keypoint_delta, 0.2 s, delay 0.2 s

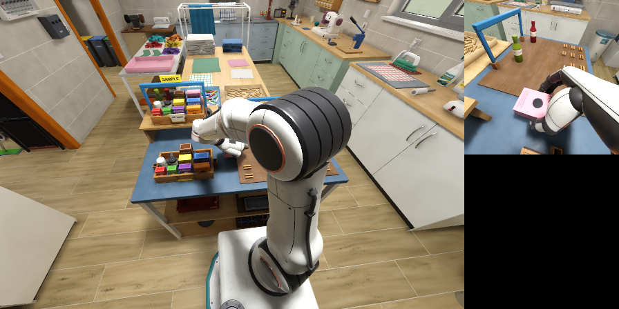R -9 613 577, -15 88 45, 99 13 8, 68, tips 21 22 177, 33 111 178, 9 112 178, -14 58 85, -30 58 77. Base. Camera 686, 0 76 65, 100 0 0

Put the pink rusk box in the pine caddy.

R538478542513522432481517451t501520498i499490499m499490498r500501495l500501497 B500500500
